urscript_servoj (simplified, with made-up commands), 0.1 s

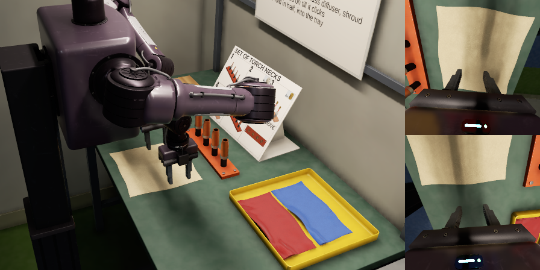R joints 79 5 -113 108 -71 -20 102, 285 24 82, 4 -1 -100, 100 1 4, 50. L joints 84 60 -124 129 -58 -29 62, 285 223 82, 4 0 -100, -100 0 -4, 51. Torso joints 847. Base. Camera -146 -1018 970, 37 75 -54, 91 -42 3
right: servoj([1.3779, 0.0799, -1.9784, 1.8815, -1.2359, -0.3505, 1.7840])
right: rq_move(140)
left: servoj([1.4579, 1.0547, -2.1614, 2.2587, -1.0149, -0.4998, 1.0848])
left: rq_move(138)
set_torso([0.847])
set_base([0.000, 0.000, 0.0000])

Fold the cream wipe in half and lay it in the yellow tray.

right: servoj([1.3530, -0.0464, -1.9575, 1.7673, -1.2461, -0.3057, 1.8041])
left: servoj([1.4298, 1.2399, -2.1399, 2.2534, -1.0052, -0.4770, 0.8924])
set_base([0.000, 0.000, -0.0002])
